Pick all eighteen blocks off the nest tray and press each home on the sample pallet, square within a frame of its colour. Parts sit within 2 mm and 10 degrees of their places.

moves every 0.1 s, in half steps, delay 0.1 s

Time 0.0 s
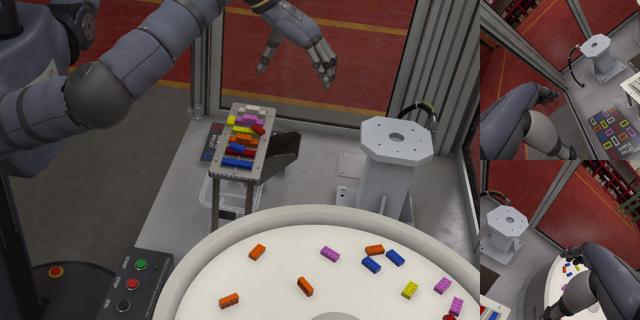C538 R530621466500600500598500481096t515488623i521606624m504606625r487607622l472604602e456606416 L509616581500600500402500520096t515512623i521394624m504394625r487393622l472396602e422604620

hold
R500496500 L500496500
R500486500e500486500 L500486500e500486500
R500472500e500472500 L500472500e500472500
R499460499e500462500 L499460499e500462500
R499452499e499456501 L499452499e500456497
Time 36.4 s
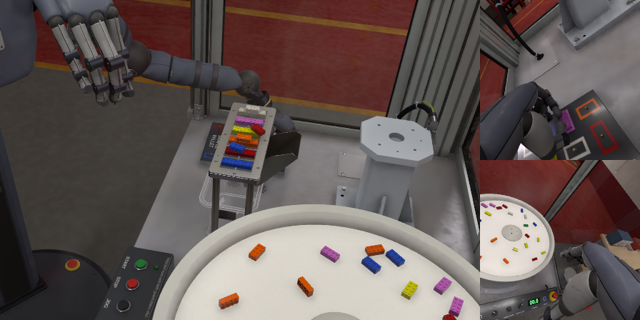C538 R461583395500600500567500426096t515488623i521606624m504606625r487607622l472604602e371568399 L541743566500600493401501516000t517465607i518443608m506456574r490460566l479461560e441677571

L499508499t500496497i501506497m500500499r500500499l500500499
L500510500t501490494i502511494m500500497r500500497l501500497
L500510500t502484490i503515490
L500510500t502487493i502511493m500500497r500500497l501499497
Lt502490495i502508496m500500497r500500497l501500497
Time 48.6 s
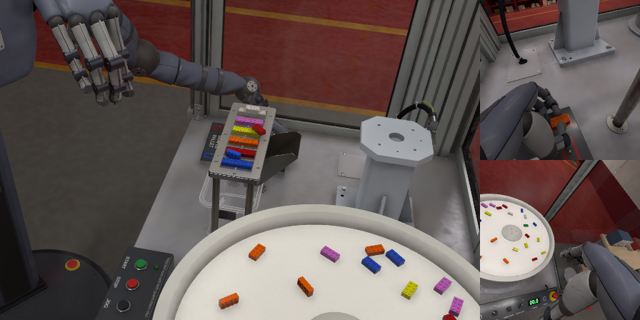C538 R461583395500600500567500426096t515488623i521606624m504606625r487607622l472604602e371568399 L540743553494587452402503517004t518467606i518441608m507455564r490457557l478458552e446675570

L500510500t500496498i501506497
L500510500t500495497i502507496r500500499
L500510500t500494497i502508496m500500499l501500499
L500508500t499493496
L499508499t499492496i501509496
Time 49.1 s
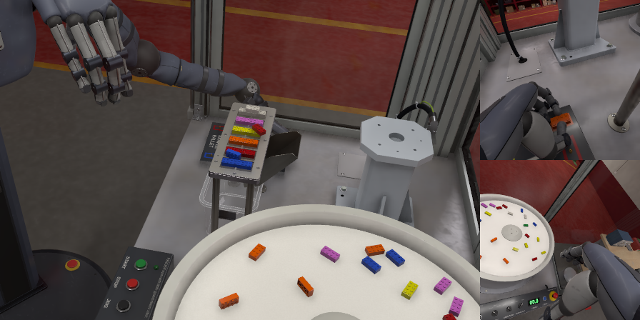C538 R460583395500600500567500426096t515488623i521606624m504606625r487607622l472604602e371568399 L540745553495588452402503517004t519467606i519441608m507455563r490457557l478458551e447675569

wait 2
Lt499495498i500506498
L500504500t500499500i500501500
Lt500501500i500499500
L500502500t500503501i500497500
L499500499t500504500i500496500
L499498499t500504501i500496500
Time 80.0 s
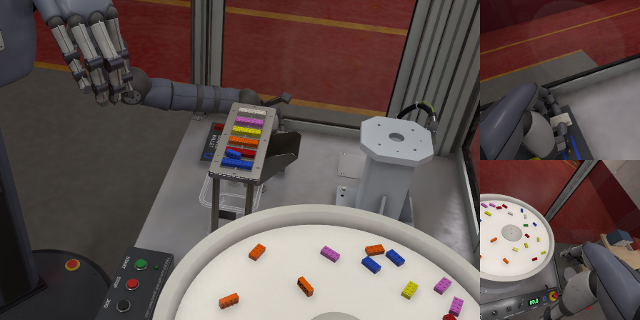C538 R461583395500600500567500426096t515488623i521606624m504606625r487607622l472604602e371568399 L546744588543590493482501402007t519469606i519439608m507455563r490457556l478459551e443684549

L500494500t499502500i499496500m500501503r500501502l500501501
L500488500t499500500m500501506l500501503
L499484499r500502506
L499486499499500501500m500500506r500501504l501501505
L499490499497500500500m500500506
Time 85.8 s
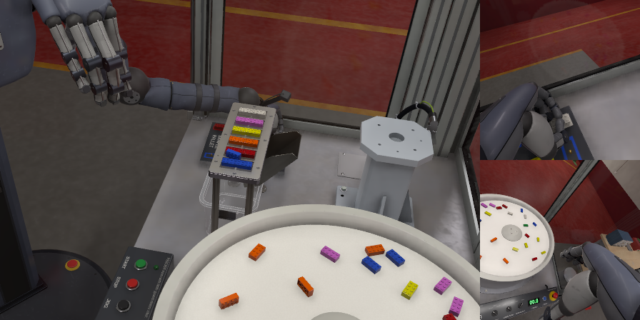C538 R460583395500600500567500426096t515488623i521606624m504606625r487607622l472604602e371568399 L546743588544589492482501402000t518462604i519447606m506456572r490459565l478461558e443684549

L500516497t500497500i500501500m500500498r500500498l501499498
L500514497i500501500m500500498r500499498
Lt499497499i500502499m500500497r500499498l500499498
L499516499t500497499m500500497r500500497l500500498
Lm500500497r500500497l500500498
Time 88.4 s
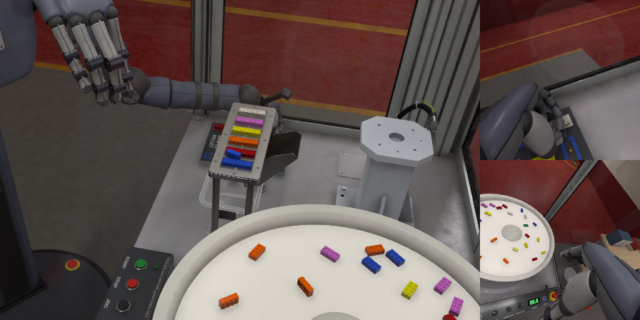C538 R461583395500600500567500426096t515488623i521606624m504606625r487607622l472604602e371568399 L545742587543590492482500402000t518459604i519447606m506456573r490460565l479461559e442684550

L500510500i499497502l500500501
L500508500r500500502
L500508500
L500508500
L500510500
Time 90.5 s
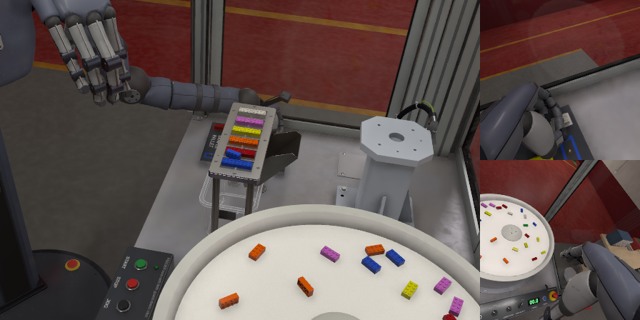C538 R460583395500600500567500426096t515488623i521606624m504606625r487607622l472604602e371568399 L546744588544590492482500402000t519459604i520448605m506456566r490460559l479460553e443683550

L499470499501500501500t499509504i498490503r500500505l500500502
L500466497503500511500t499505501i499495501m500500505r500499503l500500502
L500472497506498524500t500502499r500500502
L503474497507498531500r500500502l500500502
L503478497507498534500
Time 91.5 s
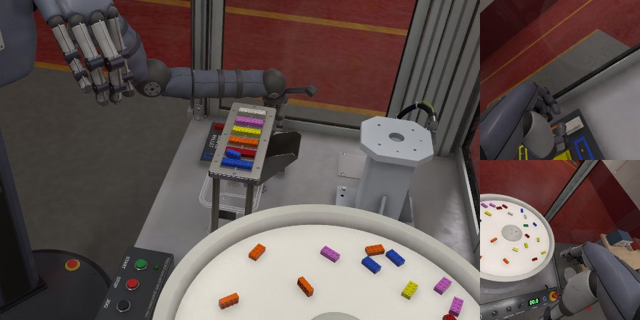C538 R461583395500600500567500426096t515488623i521606624m504606625r487607622l472604602e371568399 L544733588507600500484501401006t518469606i518437608m506457574r491460566l479461559e457677550

L500526500500500506500
L500522500
hold
hold
hold
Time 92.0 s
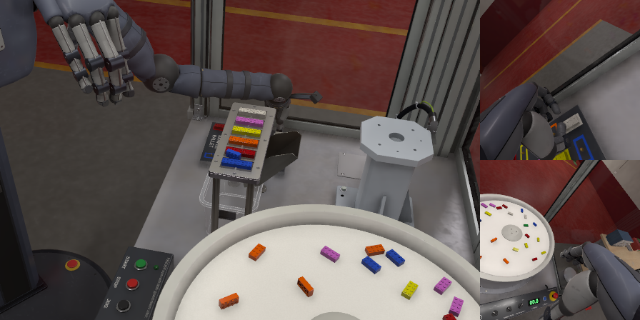C538 R461583395500600500567500426096t515488623i521606624m504606625r487607622l472604602e371568399 L544737588500600500485500401006t518469606i518437608m506457574r491460566l479461559e461674549

L499510499t500496500i501504500
L499518499t500495500i501505500
L500522500
L500520500i500504500
L500516500501500499500
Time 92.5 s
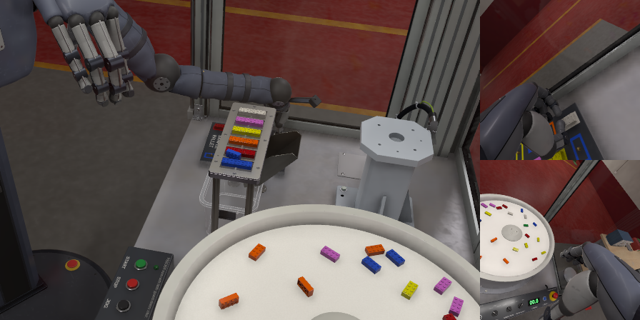C538 R461583395500600500567500426096t515488623i521606624m504606625r487607622l472604602e371568399 L544740588500600500484500401000t518464606i519442608m506457574r491460566l479461559e462673549

L500512500t500499500
L500508500t500501499i500502499
L500508500t501494496i502508495m500500498r500500498l500500498
L500508500t500500499i500502499m499500500r499500500l500501500
L499508501t501494498i501505498m500500498r499499498l500500499
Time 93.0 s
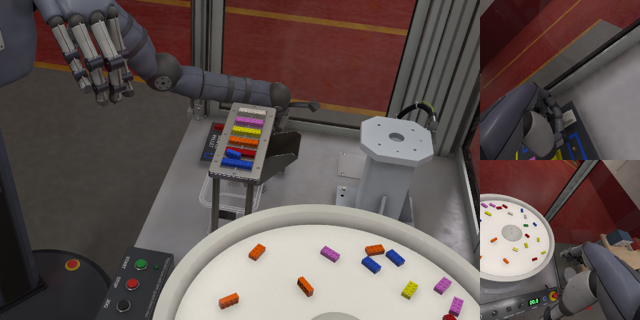C538 R461583395500600500567500426096t515488623i521606624m504606625r487607622l472604602e371568399 L544743588501600500485500401000t518461604i520448605m506457573r491460566l479461558e462673549

L499508501t500501503i499496503m500500501r500500501l500500501
L500508500i499495503
L499510499t499502502i498494504r500500501
L499514499i498495503
Li499495503
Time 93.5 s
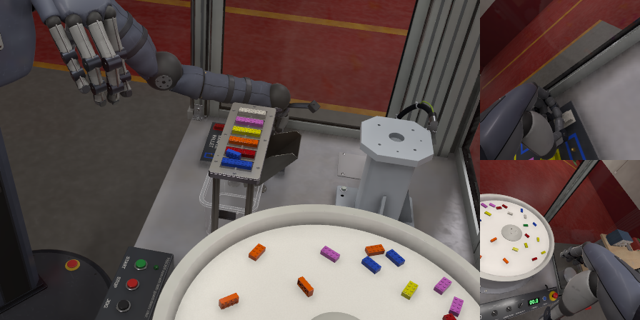C538 R460583395500600500567500426096t515488623i521606624m504606625r487607622l472604602e371568399 L544744588501600501484501401000t517460605i519446606m506457574r490460566l479461559e463672549

Lt500503502i499494504
Li498494504
hold
L497512500t500509503i497489504
L496506499t500519502i496478503
L496498499t499526501i495471501
L499480499t499519500i498486499
L500458500501502501500t499505499i500500498
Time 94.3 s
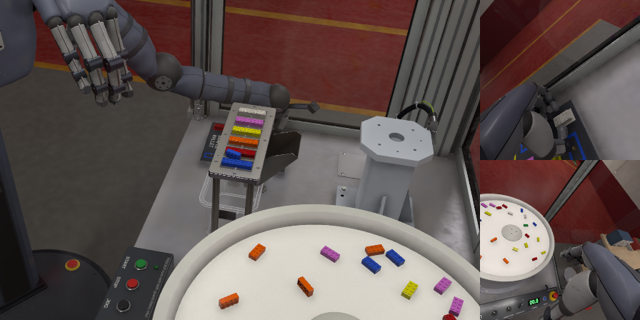C538 R461583395500600500567500426096t515488623i521606624m504606625r487607622l472604602e371568399 L544744588501600500484500401022t517478607i516425609m506457574r490460566l479461559e463673549

L494436495506510500500t500497499i501506499
L489418488510520498500
L485406481515526498500i500502500
L480400474518528498500e446526516
L477400466520528499500e451520518
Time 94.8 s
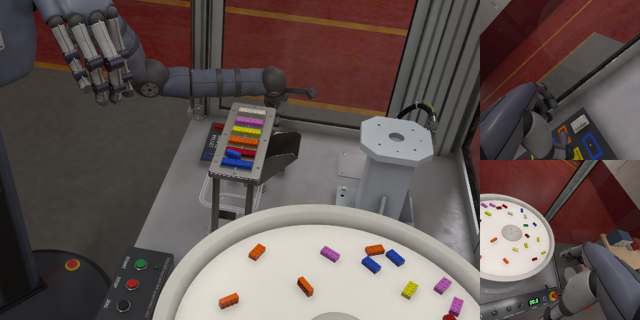C538 R461583395500600500567500426096t515488623i521606624m504606625r487607622l472604602e371568399 L542726586502600507472508404025t517481606i516425608m506457574r490460566l479461559e453679550

L474402458520528502500
L470406449520530502500
L469410442519532503500
L468416434520532505500
L468422428519532506500e485502514
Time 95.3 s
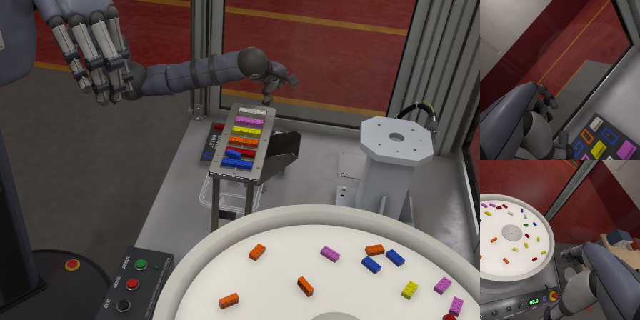C538 R461583395500600500567500426096t515488623i521606624m504606625r487607622l472604602e371568399 L535700575507597524448524418025t517481606i516425608m506457574r490460566l479461559e442683554

L468430422517534508500e491500513
L469436418515534508500e499498510
L467442414513534509500
L467448411512536511500
L468454410510536509500e510502477
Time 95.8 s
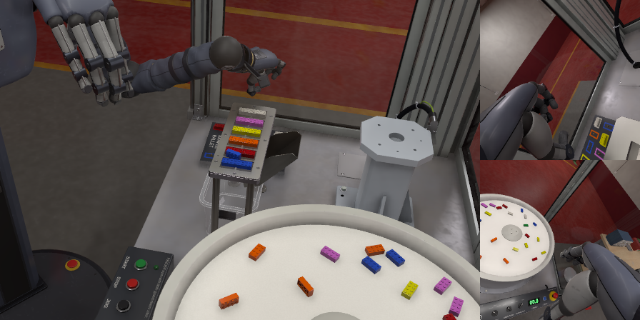C538 R461583395500600500567500426096t515488623i521606624m504606625r487607622l472604602e371568399 L526682555511593536425531442025t517481606i516425608m506457574r490460566l479461559e440683556

L468460407509536511500e501512442
L469464405508536512500e494520411
L471468404508536512500e489516401
L474474404509536511500e497508425
L475478405508536510500
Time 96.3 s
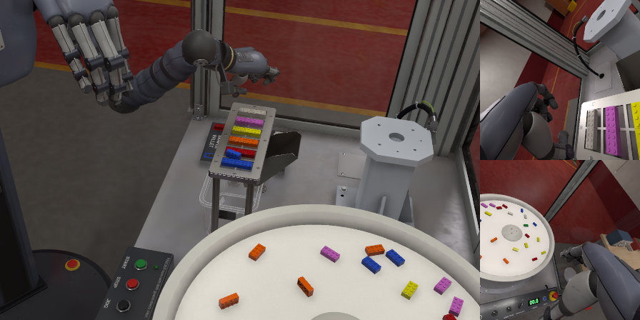C538 R461583395500600500567500426096t515488623i521606624m504606625r487607622l472604602e371568399 L518671530515590540408527473025t517481606i516425608m506457574r490460566l479461559e439686540

L477482409506536511500
L475486411506536514500
L477490412508536512500
L478494413508536512500
L482498419508534512500
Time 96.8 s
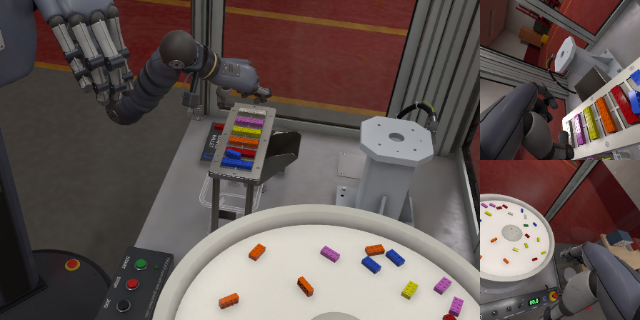C538 R461583395500600500567500426096t515488623i521606624m504606625r487607622l472604602e371568399 L512667506519589541402518507025t517481606i516425608m506457574r490460566l479461559e443685529

L483502426509534511500
L485508436511534512500
L489512447511534512500
L494514465512530511500
L496516480510524509500e508498510
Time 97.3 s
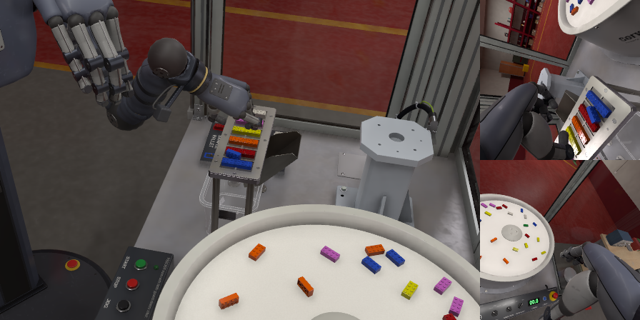C538 R461583395500600500567500426096t515488623i521606624m504606625r487607622l472604602e371568399 L507668487523587544408505538025t517481606i516425608m506457574r490460566l479461559e445683522

L498524493506512505500
L499530499
L499522501
hold
hold
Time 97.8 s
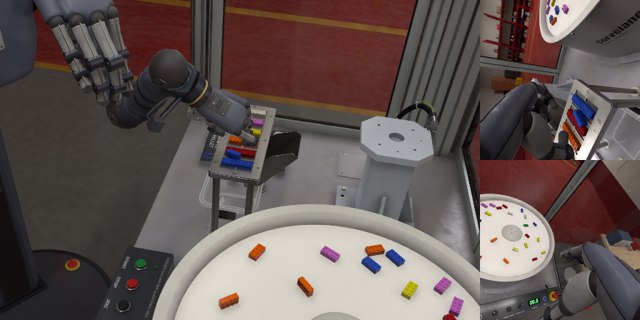C538 R461583395500600500567500426096t515488623i521606624m504606625r487607622l472604602e371568399 L507673485524586546412499548025t517481606i516425608m506457574r490460566l479461559e444684524

hold
L500520500503500497500i500502499
L501538499507500493500t500496500i501505499m500500498r500500498l500500499
L500540500t499499501i500502500m500500501r500500499l501500500
L500532500t500500501i500498501m500500501r500500501l500500501
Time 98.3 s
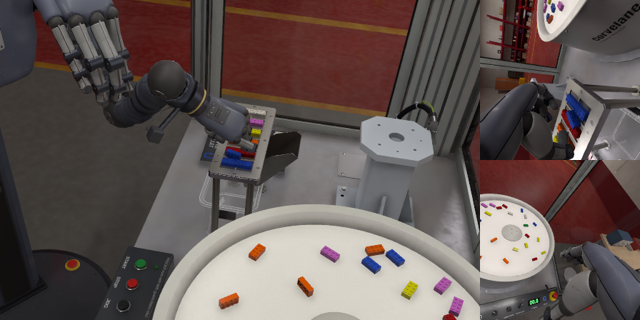C538 R461583395500600500567500426096t515488623i521606624m504606625r487607622l472604602e371568399 L507678484527584548412500548022t517479606i517429607m506457573r490460565l479461559e442685527

L500524500t500501500r500500501l500500501
L500518500i500498500
hold
hold
L499500499
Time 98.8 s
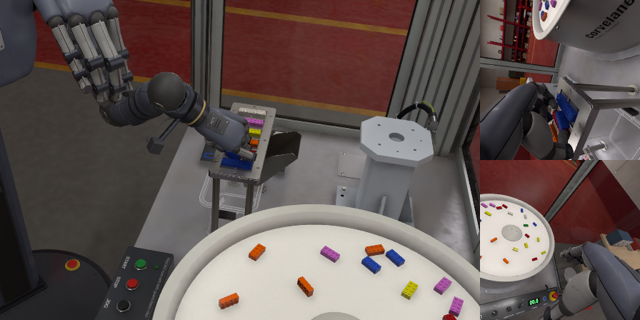C538 R461583395500600500567500426096t515488623i521606624m504606625r487607622l472604602e371568399 L507683484527583548412501548024t516480606i517426607m506457574r490460566l479461560e439686530

hold
Lt500496500i500504500
Lt500495500i500505500
Lt501496500
Lt501497500i501505500
Li501505500
Lt500502500i500501500
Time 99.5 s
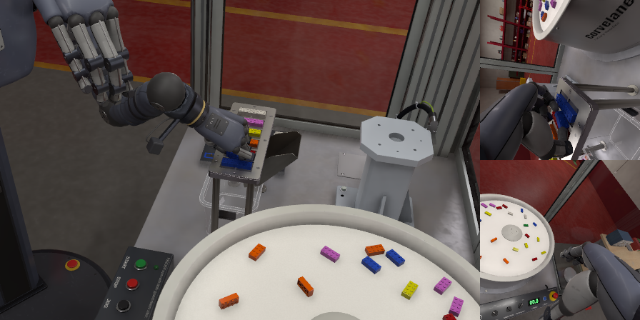C538 R461583395500600500567500426096t515488623i521606624m504606625r487607622l472604602e371568399 L507683484527583548412501548016t517475606i517431608m506457574r490460566l479461560e439686529

Lt500499499i500502499m500500498r500500498l500500499
Lt500496498i501505497m500500497r500500497l501500497
Lt500492498i501508497m500500497r500500497
Lm500500497r500500497l501499497
Lt500492497i501509497m500500497r500500497
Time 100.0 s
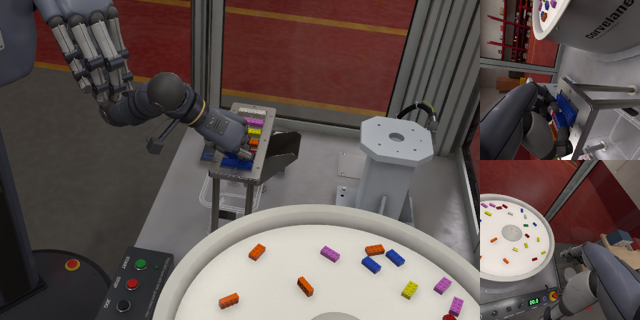C538 R461583395500600500567500426096t515488623i521606624m504606625r487607622l472604602e371568399 L507683484527583548412501548015t517475606i517433607m506457572r490460564l479461557e439686529

Lm500500497r500500497l500500498
Lm500500497r500500497l500500498
Lm500500497l500500498
Li502510496m500500497r500499497l500499498
L500494503m500500497l500499498
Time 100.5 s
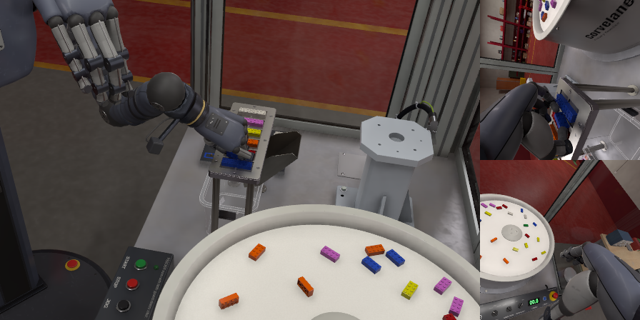C538 R461583395500600500567500426096t515488623i521606624m504606625r487607622l472604602e371568399 L507683484527583548412501548015t517475607i517433608m506456567r490460559l479460554e439686529

L500486503
L500476500m500499498r500499499l500499498
L500468500
L500462500
L500464500t500491497r499499499
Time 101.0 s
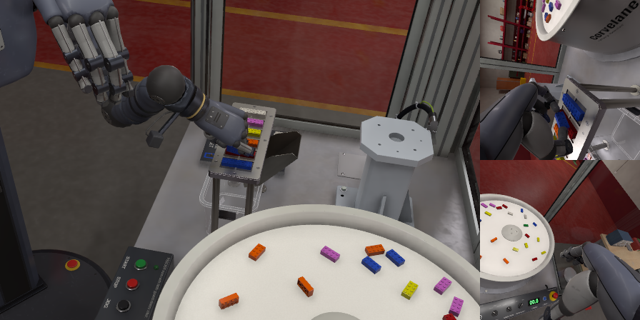C538 R461583395500600500567500426096t515488623i521606624m504606625r487607622l472604602e371568399 L507679484527584548412501548016t517475607i518433608m506456563r490459557l478458551e441685528

L500478500
hold
L500498500
hold
L500500500
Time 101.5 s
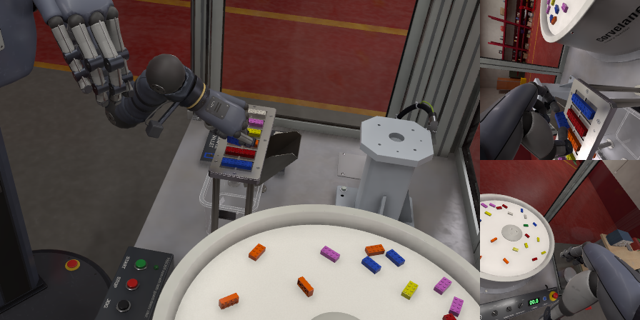C538 R461583395500600500567500426096t515488623i521606624m504606625r487607622l472604602e371568399 L507674485527583548412501548016t517475607i518433608m506455563r490458556l478458551e443684525

L502498510493496499500
L506496524484494497500
L510492555474492496500
L514490583469490496500
L517488601467490497500
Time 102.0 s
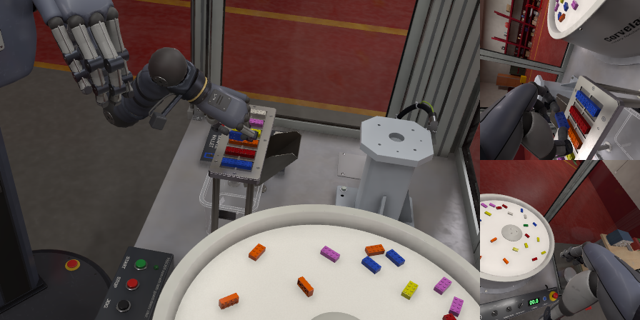C538 R461583395500600500567500426096t515488623i521606624m504606625r487607622l472604602e371568399 L508673490527588540411507544016t517475607i518433608m506455563r490458556l478458551e441686529

L517490607470490497500
L516496608472488499500
L513500608470488500500e465504554
L509506610470488500500e464498576
L506510610470488500500e458496570
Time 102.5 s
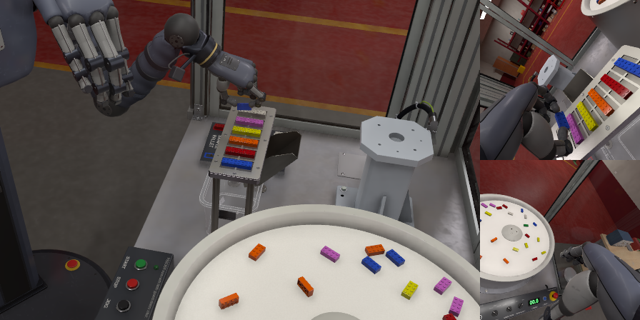C538 R461583395500600500567500426096t515488623i521606624m504606625r487607622l472604602e371568399 L513672517525596515407519531016t517475607i518433608m506455563r490458556l478458551e432688544

L502516609469488502500e448494564
L499524606467488500500e440490564
L494534602467486500500e430484569
L490540595466486502500e429486546
L483548587466486502500
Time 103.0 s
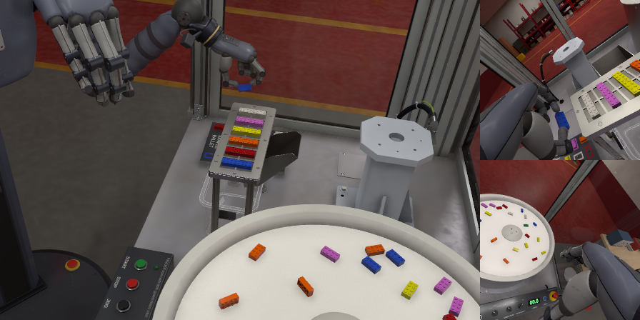C538 R461583395500600500567500426096t515488623i521606624m504606625r487607622l472604602e371568399 L513677544523597490404525514016t517475607i518433608m506455563r490458556l478458551e417686563

L480556579466484502500
L477566571468484503500
L474572562468486503500
L470580554468486503500
L467588548468484503500
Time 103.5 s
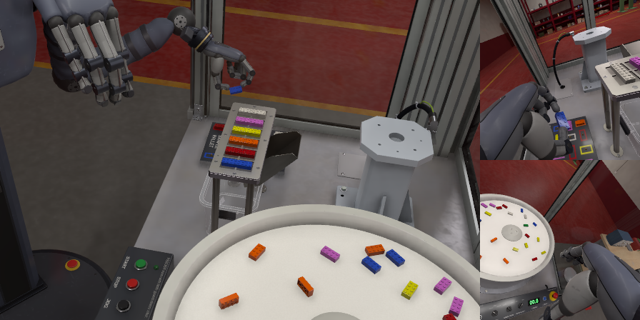C538 R461583395500600500567500426096t515488623i521606624m504606625r487607622l472604602e371568399 L508693564524590463403523493016t517475607i518433608m506455563r490458556l478458551e402685563

L465594539468484503500
L466596529468486503500e467494495
L469598520468488503500e467484522
L470596519468488506500e473482533
L477582514472490507500e494492519
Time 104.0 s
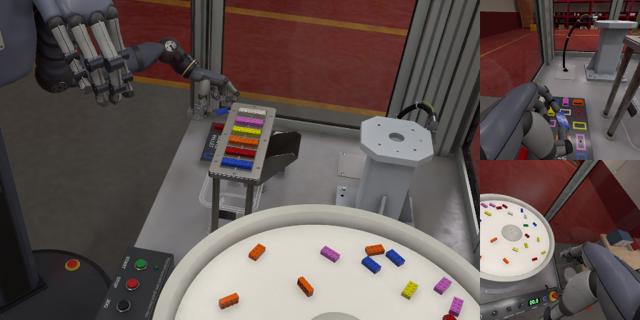C538 R461583395500600500567500426096t515488623i521606624m504606625r487607622l472604602e371568399 L499717572527576441404515475016t517475607i518433608m506455563r490458556l478458551e392683561

L486564506476492506500e511502502
L496548499486496504500e517506493
L499538499
L500522500
hold
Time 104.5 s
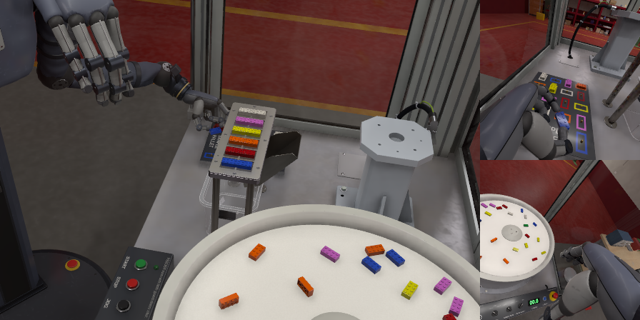C538 R461583395500600500567500426096t515488623i521606624m504606625r487607622l472604602e371568399 L496733574528565430406506468016t517475607i518433608m506455563r490458556l478458551e394683562

hold
hold
L499510499493500499500
L499518501486498495500
L500522503483498492500
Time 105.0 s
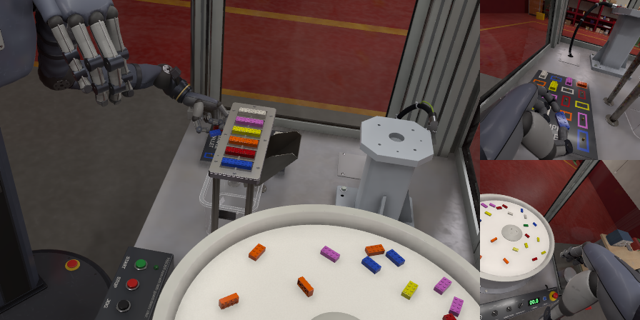C538 R461583395500600500567500426096t515488623i521606624m504606625r487607622l472604602e371568399 L496735574528564429406506468016t517475607i518433608m506455563r490458556l478458551e395684562

L500524503484498494500t501491496i501509497r500499500
L499526501490500496500
L500528500
L500524500
L497522497
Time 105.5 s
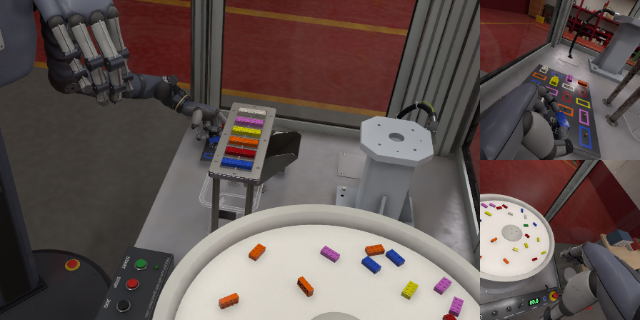C538 R461583395500600500567500426096t515488623i521606624m504606625r487607622l472604602e371568399 L496741574532555423406507466016t518475607i517433609m506455563r490457556l479458550e401685561

L497524497
L500524497
L498522496
hold
hold
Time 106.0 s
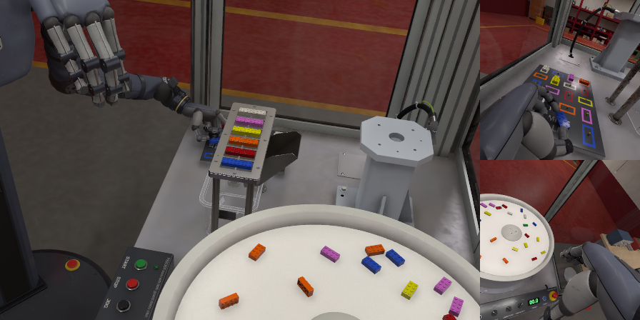C538 R460583395500600500567500426096t515488623i521606624m504606625r487607622l472604602e371568399 L496742575532557425406508466015t518475607i517433609m506455563r490457556l479459549e402685561

Lt500496499i501505498l500500501
Lt500501500i500501500l500500501
L498516496490500502500t500502500i500498500l500500501
L496514496t500503500i500497500l499500500
L496514496t499504500i499495500
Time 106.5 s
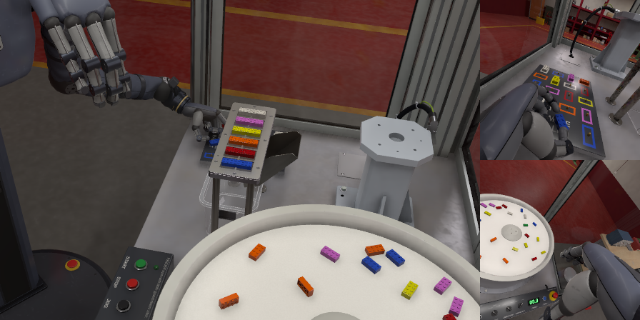C538 R460583395500600500567500426096t515488623i521606624m504606625r487607622l472604602e371568399 L496742575532558425406508466017t518476607i517432609m506455563r490457556l480459549e402685561

L496510496t499506500i499493500m500501503r500501502l499501503
L496504496t499503499i499495499m500500506r500500504l500502508
L496494496m500501507r500501504l499502508
L500472497m500500506r501502506l498501510
L501456499m500500505l497501507
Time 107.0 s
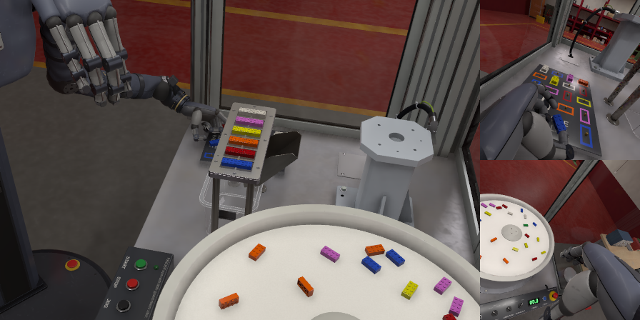C538 R460583395500600500567500426096t515488623i521606624m504606625r487607622l472604602e371568399 L496740574532556424406506466025t517481606i516425608m506457570r490458560l479461555e400685561

L500464500r500500502l499500503
Lm500500502r500500502
Lr500500502l501499499
Lr499500502l501500500
Lr499500501l501500500
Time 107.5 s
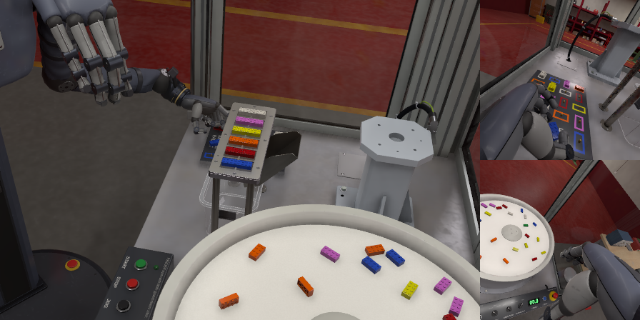C538 R460583395500600500567500426096t515488623i521606624m504606625r487607622l472604602e371568399 L496734574532555423406506466025t517481606i516425608m506456574r491459565l478461560e397684562

hold
L500498500504500501500
L500496500512500505500
L499496499519500509500
L500496497526500513500
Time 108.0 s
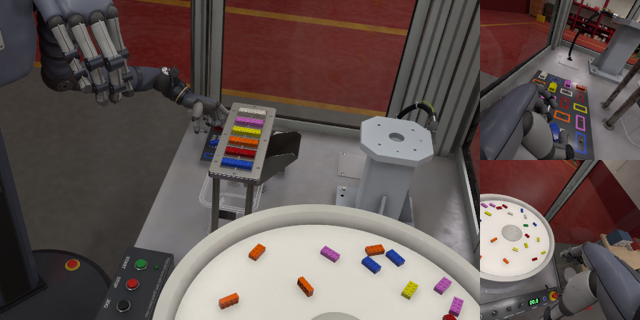C538 R461583395500600500567500426096t515488623i521606624m504606625r487607622l472604602e371568399 L496734574530560426406505466025t517481606i516425608m506456574r490459566l478461560e396684562

L501494496530498514500
L500492497532498515500
L500492497530498514500
L501492496532500512500
L501492496533500514500e485488516
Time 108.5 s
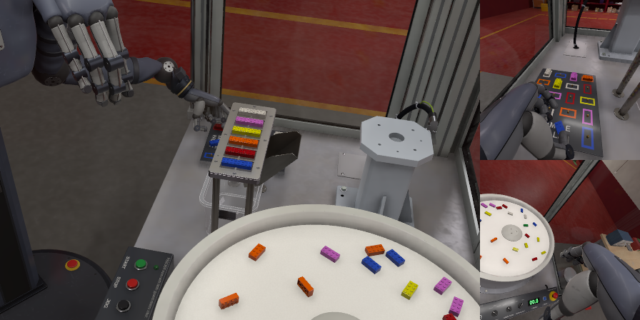C538 R461583395500600500567500426096t515488623i521606624m504606625r487607622l472604602e371568399 L496733574522581446406503466025t517481606i516425608m506456574r490459566l478461560e390681564

L501492496532498515500e491490516
L501492496530498514500e497496506
L501494496532498512500e501500501
L501494496533500514500
L501494496533500514500
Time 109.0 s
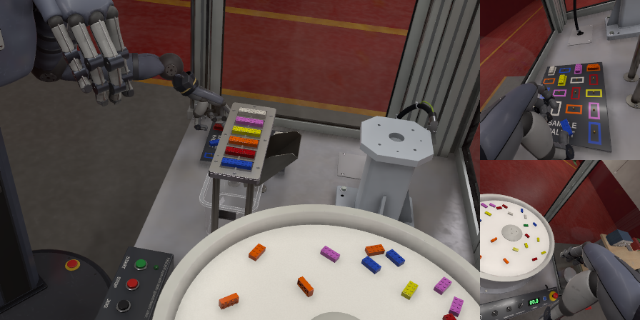C538 R461583395500600500567500426096t515488623i521606624m504606625r487607622l472604602e371568399 L496732574512595473406501465025t517481606i516425608m506456574r490459566l478461560e388680566

L501496496533498514500
L501498496533498514500
L501498496533498514500e516510488
L501498496533498514500e517504505
L503498497529500513500e519500515
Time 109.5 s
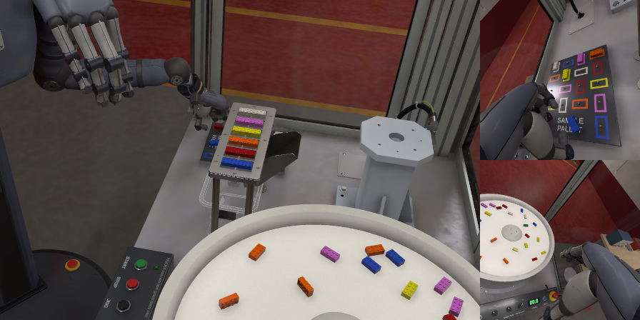C538 R461583395500600500567500426096t515488623i521606624m504606625r487607622l472604602e371568399 L496731574499600503407500464025t517481606i516425608m506456574r490459566l478461560e392683561

L503500497526500510500e519498520
L500510497519498509500e515494525
L499524499e510490528
L499526501501500501500e504490525
L500516500
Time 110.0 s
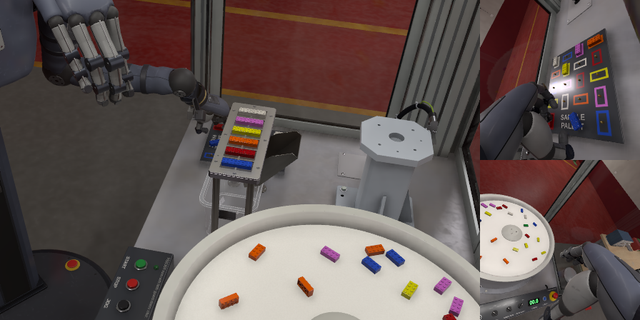C538 R461583395500600500567500426096t515488623i521606624m504606625r487607622l472604602e371568399 L495734574492598519407500463025t517481606i516425608m506456574r490459566l478461560e396682566

L500504500
hold
hold
L503518500501498499500e506498508
L504536501503496500500e512494516
L503540503e514492523
